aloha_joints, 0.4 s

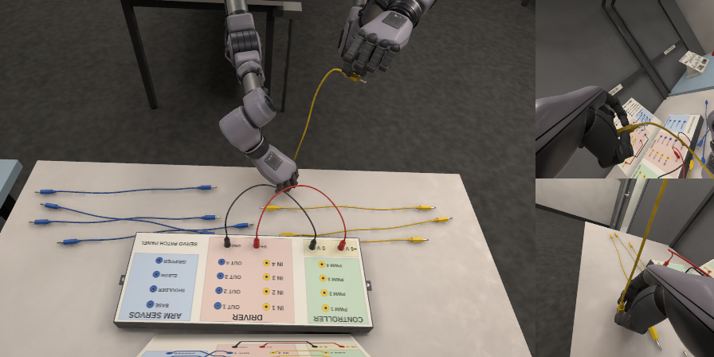R joints 59 -11 43 30 -83 -42, 675 -31 43, -17 15 -97, 55 83 3, 10, tips 15 34 125, 22 60 125, 5 56 125, -11 54 121, -29 52 109. L joints 68 -11 84 25 -88 -13, 709 67 410, 40 -35 -85, -69 49 -53, 0, tips 15 -35 109, 22 -55 111, 5 -45 63, -12 -43 56, -28 -40 51. Torso joints 354. Base. Camera 1286 -105 839, -61 3 -79, -1 100 4
[1.185, -0.187, 1.466, 0.429, -1.532, -0.230, 0.00, 0.015, -0.035, 0.109, 0.022, -0.055, 0.111, 0.005, -0.045, 0.063, -0.012, -0.043, 0.056, -0.028, -0.040, 0.051, 1.023, -0.199, 0.755, 0.525, -1.454, -0.731, 0.10, 0.015, 0.034, 0.125, 0.022, 0.060, 0.125, 0.005, 0.056, 0.125, -0.011, 0.054, 0.121, -0.029, 0.052, 0.109, 0.354, 0.000, 0.000, 0.000]

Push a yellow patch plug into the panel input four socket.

[1.185, -0.187, 1.465, 0.429, -1.532, -0.230, 0.00, 0.018, -0.050, 0.102, 0.021, -0.039, 0.099, 0.005, -0.045, 0.063, -0.012, -0.043, 0.056, -0.028, -0.040, 0.052, 1.023, -0.199, 0.754, 0.525, -1.454, -0.731, 0.00, 0.017, 0.052, 0.119, 0.021, 0.051, 0.122, 0.005, 0.050, 0.123, -0.012, 0.051, 0.121, -0.029, 0.053, 0.109, 0.354, 0.000, 0.000, 0.000]
